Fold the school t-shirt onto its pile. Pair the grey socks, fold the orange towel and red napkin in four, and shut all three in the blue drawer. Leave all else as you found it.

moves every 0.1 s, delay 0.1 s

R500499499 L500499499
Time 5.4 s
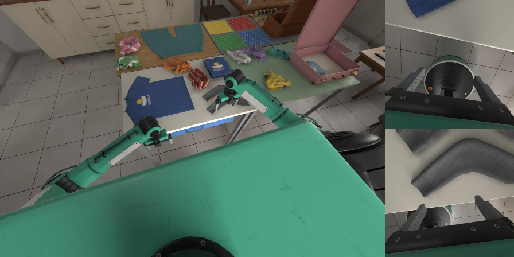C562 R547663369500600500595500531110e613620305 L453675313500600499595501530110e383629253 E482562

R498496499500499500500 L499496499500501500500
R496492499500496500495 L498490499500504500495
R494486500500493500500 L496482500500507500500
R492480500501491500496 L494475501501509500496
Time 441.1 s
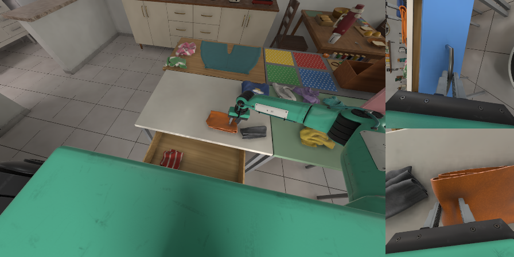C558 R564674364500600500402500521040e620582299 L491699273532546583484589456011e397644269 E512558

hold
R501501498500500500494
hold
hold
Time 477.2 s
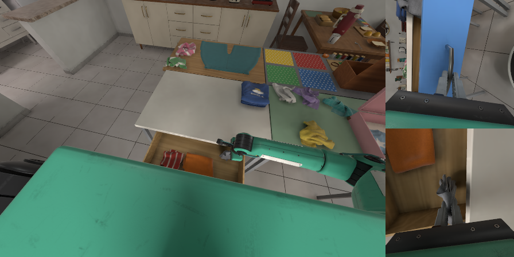C558 R554679315505598519511481598009e635604269 L491699272532547583484588456011e397644269 E512558

R499509492503499499500e499509492
R498509491502498500500e498510490
R498509491501498500500e498511490
R499509491501499499500e498511490
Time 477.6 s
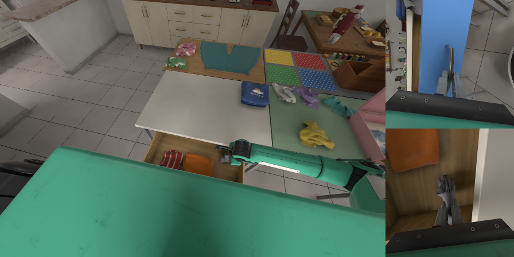C558 R553684312505597522508478597009e634609265 L491699273532547583484589456011e397644269 E512558

R499509491501499499500e498508492
R499508491
R499508490501499500500
R499508490501499500500
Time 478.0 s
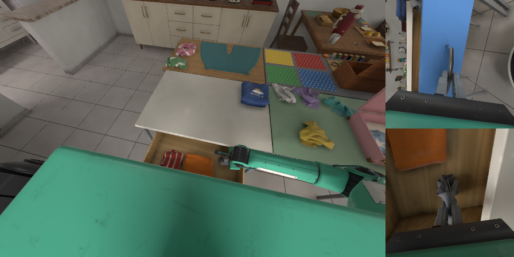C558 R553688308505597523506477597009e634612262 L491699273532547583484589456011e397644269 E512558

R498508489501499500500
R498509489e498509491
R499509490500499499500e497511488
R499509490e497510489
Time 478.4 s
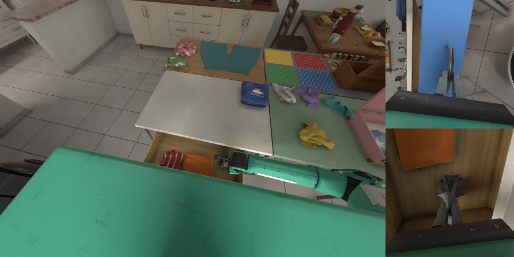C558 R552691304505597524505476597009e633614259 L491699273532547583484588456011e397644269 E512558

R498508491499499500500e498507492
R498509490498499501500e499505495
R498509490498500501500
R499508490498500500500
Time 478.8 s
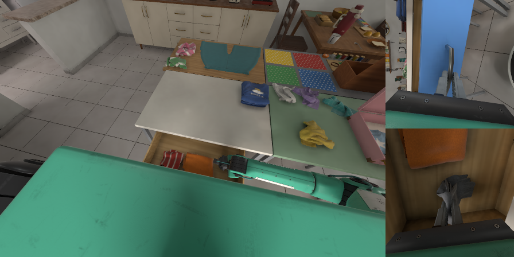C558 R551696300505598522504478598009e632617256 L491699273532547583484589456011e397644269 E512558

R499507491498499500500
R499507492498499501500
R499505494498500501500
R499503496
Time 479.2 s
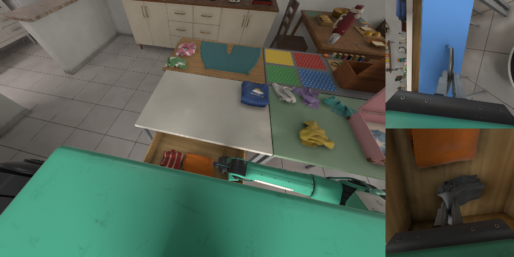C558 R551699296504598518503482598009e632618254 L491699273532547583484589456011e397644269 E512558

hold
hold
R500499499
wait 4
R501500500
hold
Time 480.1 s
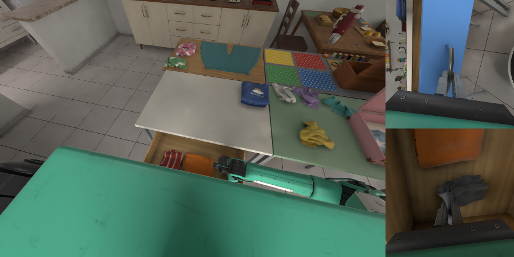C558 R551700296504598517504483598009e632619254 L491699273532547583484589456011e397644269 E512558

hold
hold
R500499499500500500523
hold
hold
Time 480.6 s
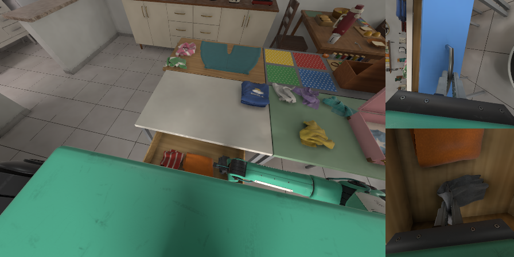C558 R551700296504598517504483598013e632619254 L491699273532547583484589456011e397644269 E512558

hold
hold
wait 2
R499496498500500500504
R499492496500500500510
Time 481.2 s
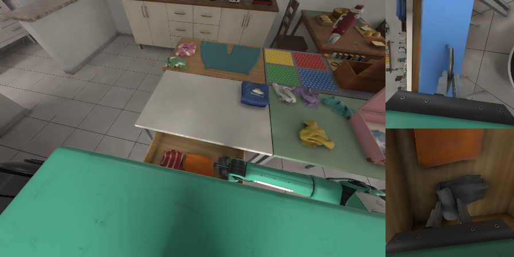C558 R551700296504598517504483598032e632619254 L491699273532547583484589456011e397644269 E512558

R499488494
R499484493500500499506
R498479492499499500500e505493502
R499476491499498500504e506490504
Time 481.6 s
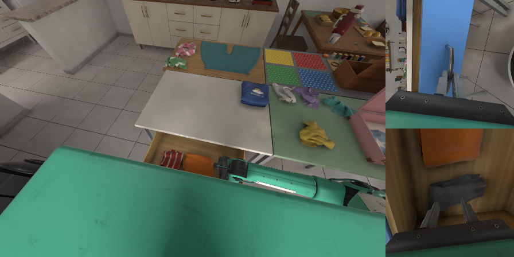C558 R550694293504598517503483599048e633617254 L491699273532547583484589456011e397644269 E512558

R500474492499497500500
R501473495498497501503
R503473497498497503500
R504474498499497506503
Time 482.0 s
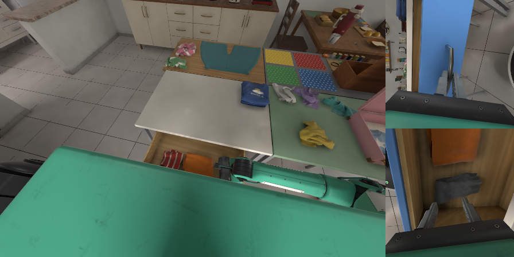C558 R551683291502599515499485599055e637612254 L491699273532547583484589456011e397644269 E512558

R505474500499496508500
R506474499499496510503e520474489
R506474499500497510500e521473487
R506474499500497510503
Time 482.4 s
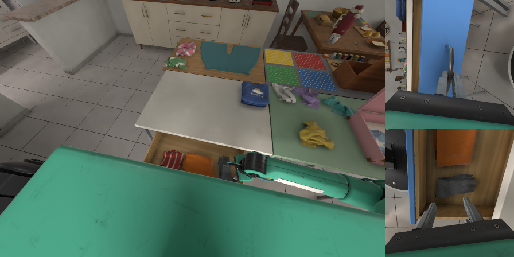C558 R553673291490599513496486599061e644604250 L491699273532547583484589456011e397644269 E512558

R507474500499496509500
R507474501499496508503
R507475501499497508500
R507476501499497508500
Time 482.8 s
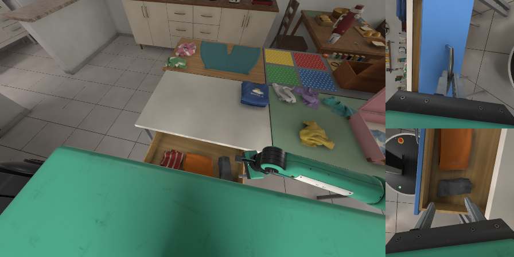C558 R555661291476596511492486599067e651593244 L491699273532546583484589456011e397644269 E512558

R507478501499497507500
R506481501499497505503
R504486501499498504500
R502491501
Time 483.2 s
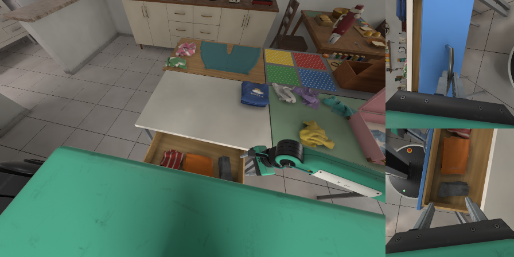C558 R559652292466594509489487599070e655585238 L491699273532546583484589456011e397644269 E512558

R501495500500499501500
hold
hold
hold
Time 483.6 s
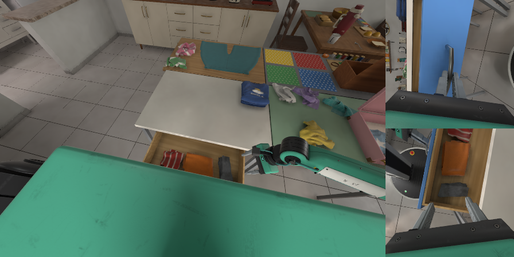C558 R559649292464593508488487599070e656583237 L491699273532546583484589456011e397644269 E512558

L501500500
L502500502
L503500505
L503500509501500500500
L504500512
L505500515
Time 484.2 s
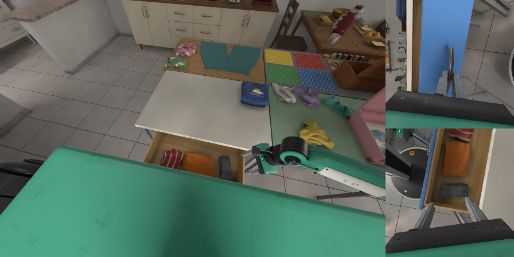C558 R559649292464593508488487599070e656583237 L492699275531546583485589456011e397643271 E512558

L505500516
L505500516
L505500517
L505499517
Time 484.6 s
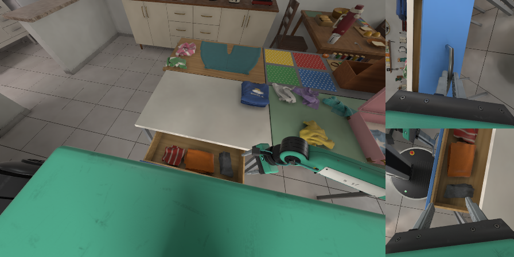C558 R559649292464593508488487599070e656583237 L493699282531546583485589456011e397643274 E512558

L505499516
L505499516
L505499516
L505499516
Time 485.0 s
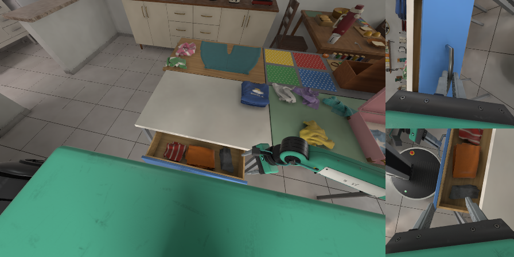C558 R559649292464593508488487599070e656583237 L495699289531546583485589456011e398642277 E512558

L505499516
L505499517
L505499517
L505499516
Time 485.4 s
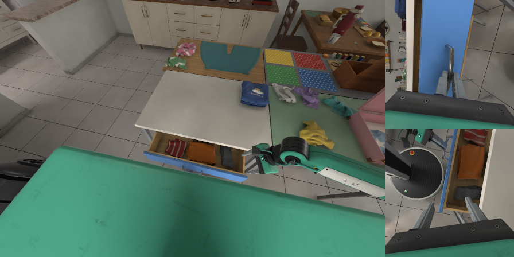C558 R559649292464593508488487599070e656583237 L497699296531546583485589456011e398641280 E512558

L505499516
L505499516
L505499517
L505499516
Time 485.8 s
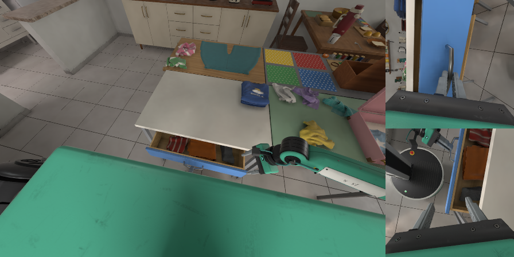C558 R559649292464593508488487599070e656583237 L498699303531546583485589456011e399640282 E512558

L505499516
L505499516
L505499517
L505499516
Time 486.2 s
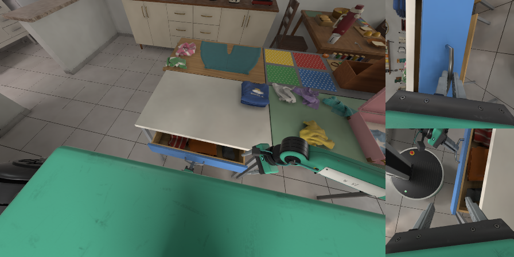C558 R559649292464593508488487599070e656583237 L500699310531546583485589456011e399639285 E512558

L505499516
L505499516
L505499517
L505499516
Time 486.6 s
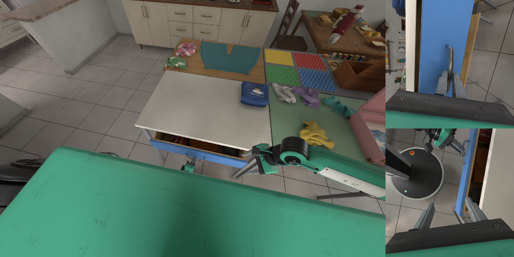C558 R559649292464593508488487599070e656583237 L502699317531546583485589456011e400639288 E512558

L505499516
L505499516
L505499517
L505499516
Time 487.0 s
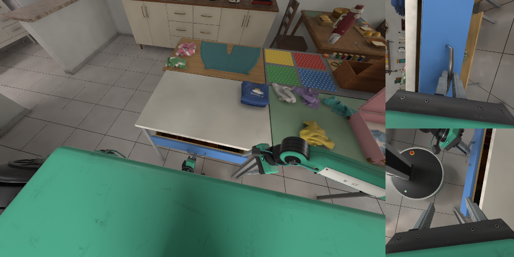C558 R559649292464593508488487599070e656583237 L503699324531546583485589456011e402638290 E512558

L505499516
L505499516
L504498515
L504498513
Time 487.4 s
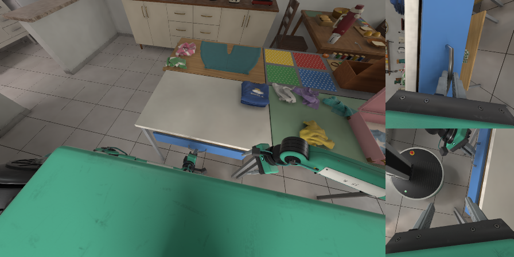C558 R559649292464593508488487599070e656583237 L505699330531546583485589456011e403637292 E512558

L503498510
L502498507
L502498505
hold
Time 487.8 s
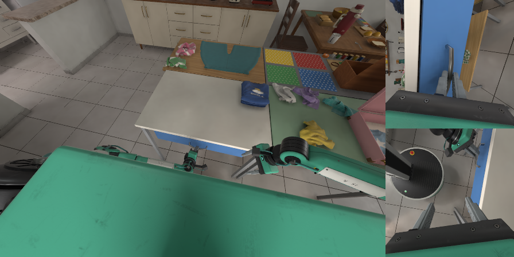C558 R559649292464593508488487599070e656583237 L506699334531547583485589456011e404637294 E512558

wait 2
L501498501
L501498502
L502498503
L502498504
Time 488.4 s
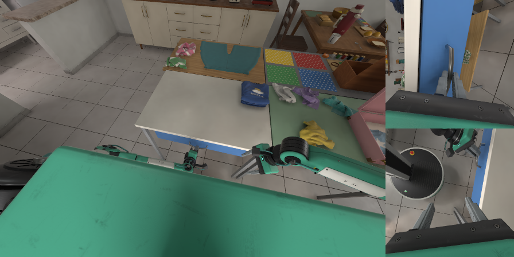C558 R559649292464593508488487599070e656583237 L506699335531546583485589456011e404637294 E512558

L502498504
L502498504
L502498503
L502498503
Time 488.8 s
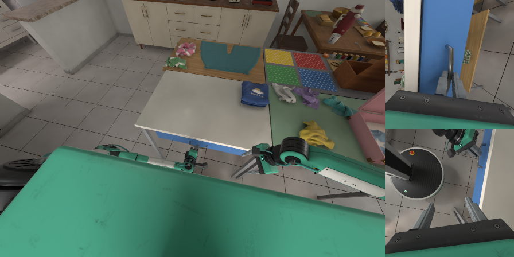C558 R559649292464593508488487599070e656583237 L506699336531546583485589456011e404637295 E512558

L502498503
L502498504
L502498504
L502498503
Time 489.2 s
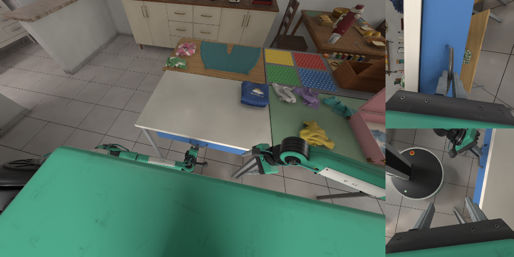C558 R559649292464593508488487599070e656583237 L507699337531546583485589456011e405637295 E512558

L502498503
L502498503
L502498503
L502498503
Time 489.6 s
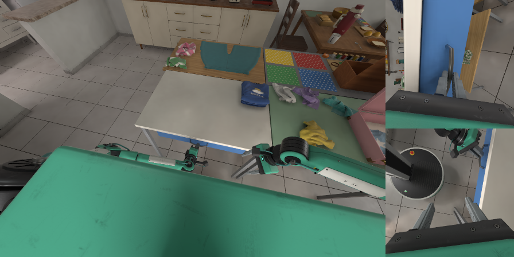C558 R559649292464593508488487599070e656583237 L507699339531546583485589456011e405636296 E512558

L502498504
L502498505
L500499500500500500500
hold
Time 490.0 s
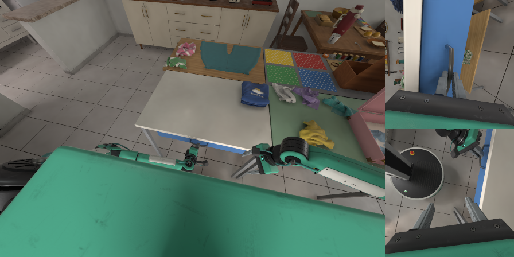C558 R559649292464593508488487599070e656583237 L507699339531547583485588456011e405636296 E512558

hold
hold
hold
hold
L501499500501501500514
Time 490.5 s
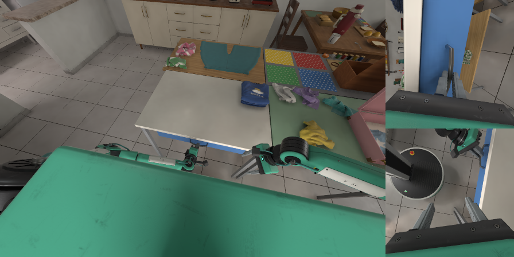C558 R559649292464593508488487599070e656583237 L507699339531547583485588456011e405636296 E512558

L501498500
hold
hold
hold
hold
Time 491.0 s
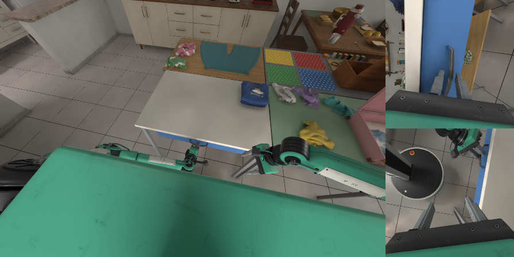C558 R559649292464593508488487599070e656583237 L507699339532546583485589457025e405636296 E512558

hold
hold
L498499499
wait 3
L498498497
L497496493500500500505
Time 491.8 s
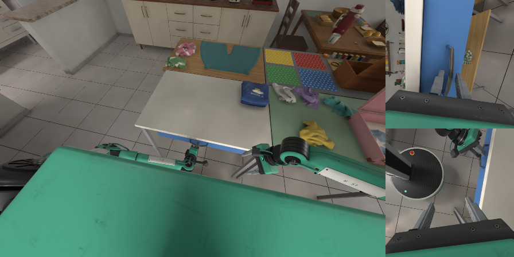C558 R559649292464593508488487599070e656583237 L507699339532546583485589457025e404636295 E512558

L495494489
L494492485500500500507
L493489482
L491487480500500500507
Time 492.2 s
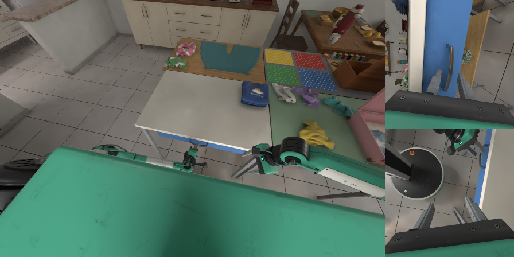C558 R559649292464593508488487599070e656583237 L505696334532546583484589456035e401636293 E512558

L489488479
L487488479500500500508e488497495
L486488481e487495496
L485488482501500500509e487495494
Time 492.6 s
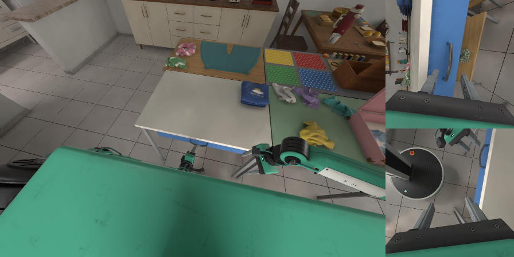C558 R559649292464593508488487599070e656583237 L500690325532547583484588456050e395635290 E512558

L484489482e485495493
L483489483500500500507e485495493
L484490486e486494495
L487492489500500500504
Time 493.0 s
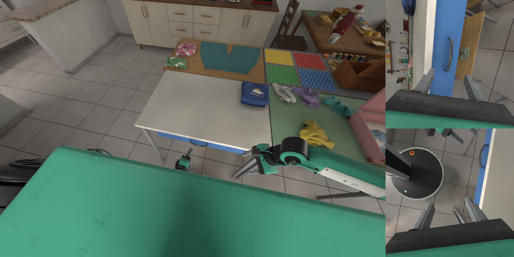C558 R559649292464593508488487599070e656583237 L494686318532547583484588456066e390633288 E512558

L490495491
L493496493
hold
L498499499
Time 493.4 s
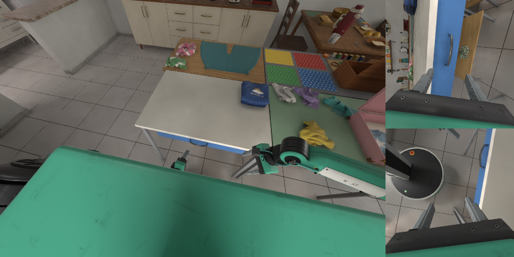C558 R559649292464593508488487599070e656583237 L490684314532547582484588456070e385631286 E512558

hold
hold
hold
hold
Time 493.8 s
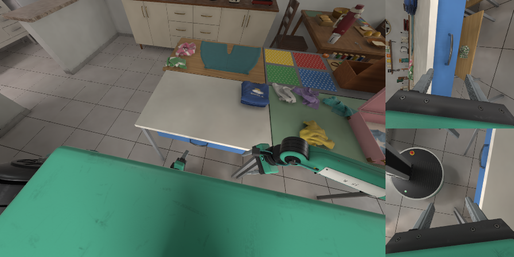C558 R559649292464593508488487599070e656583237 L489684314532547583484588456070e385631286 E512558

hold
hold
hold
hold
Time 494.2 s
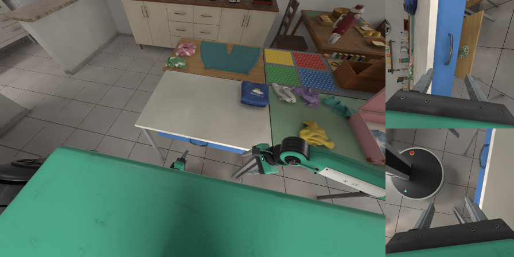C558 R559649292464593508488487599070e656583237 L489684314532547583484588456070e385631286 E512558

hold
hold
hold
hold
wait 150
done
